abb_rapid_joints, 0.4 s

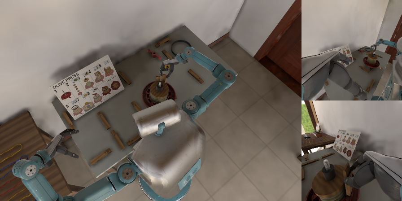R joints 97 99 -76 108 139 -65 -7, 425 -355 943, -24 62 -74, 93 37 1, 13, tips 15 27 125, 15 65 126, 7 45 63. L joints 122 81 -55 95 146 -99 24, 362 324 1165, -41 -58 -71, -82 58 0, 96, tips 15 12 123, 21 -106 124, 4 -106 125. Torso joints 148. Base. Camera -36 246 2107, 30 -31 -90, -70 -71 1
T_ROB_R: MoveAbsJ [97.2,99.4,-75.6,108.5,139.5,-64.5,-7.5], vmax, fine, tool0;
T_ROB_R: g_MoveTo 13.4;
T_ROB_R: Set_thumb [14.8,26.8,124.6];
T_ROB_R: Set_index [14.9,65.0,125.7];
T_ROB_R: Set_middle [6.8,45.2,63.0];
T_ROB_L: MoveAbsJ [121.7,81.3,-55.0,94.9,145.5,-98.9,24.2], vmax, fine, tool0;
T_ROB_L: g_MoveTo 96.0;
T_ROB_L: Set_thumb [15.2,12.0,123.1];
T_ROB_L: Set_index [21.2,-105.7,124.2];
T_ROB_L: Set_middle [4.1,-106.2,125.3];
Set_torso [147.8];
Set_base [0.0,0.0,0.0];

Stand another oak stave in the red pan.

T_ROB_R: MoveAbsJ [96.3,99.8,-77.1,108.8,140.2,-63.0,-9.6], vmax, fine, tool0;
T_ROB_R: g_MoveTo 0.0;
T_ROB_R: Set_thumb [15.8,36.2,122.6];
T_ROB_R: Set_index [16.2,55.8,123.5];
T_ROB_R: Set_middle [6.8,45.4,63.1];
